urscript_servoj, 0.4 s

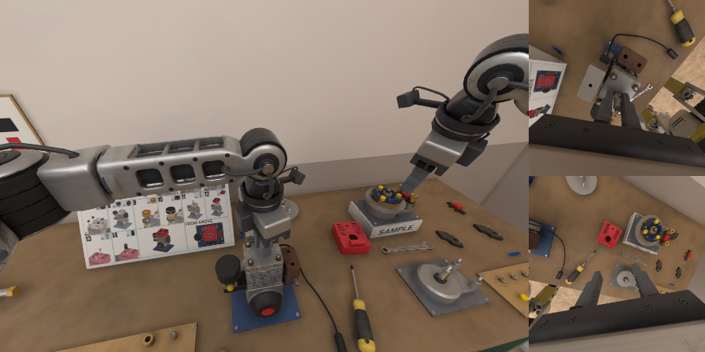R joints 107 77 -86 117 -93 98 3, 410 -362 317, 28 -11 -95, 54 -80 25, 53. L joints 89 7 -88 94 -91 92 -165, 383 -51 201, 0 0 -100, -95 -31 0, 15. Torso joints 450. Base. Camera 128 -14 542, 82 -13 -55, -16 -99 0
servoj([1.8604, 1.3419, -1.4939, 2.0340, -1.6188, 1.7115, 0.0501]) # right
rq_move(132) # right
servoj([1.5583, 0.1150, -1.5364, 1.6357, -1.5840, 1.6001, -2.8793]) # left
rq_move(220) # left
set_torso([0.450])
set_base([0.000, 0.000, 0.0000])

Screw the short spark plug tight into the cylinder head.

servoj([1.5557, 0.1142, -1.5343, 1.6326, -1.5811, 1.6030, -2.3479]) # left
rq_move(186) # left
set_base([0.000, 0.000, 0.0002])
